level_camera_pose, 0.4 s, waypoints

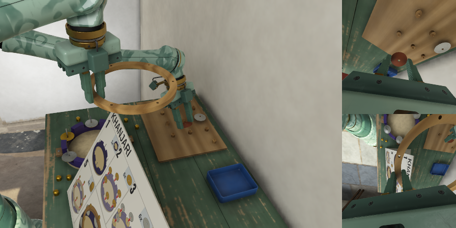R -139 342 489, 0 100 1, 77 0 63, 15. L 82 588 711, 29 92 -26, 67 0 75, 42. Base. Camera 676, 4 62 79, 100 -6 0
R465586372500600501577500563015 L520647428529592474567500575042 B500500500

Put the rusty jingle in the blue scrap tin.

R465585372500600501577499563000 L520647428529592474567500575033 B539491473
